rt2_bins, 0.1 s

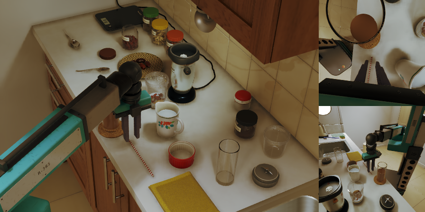R 238 629 947, 0 0 -100, 70 71 0, 28. Camera 728 -630 2192, -23 74 -64, 95 31 2

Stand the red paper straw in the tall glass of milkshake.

0 128 128 127 128 128 128 199
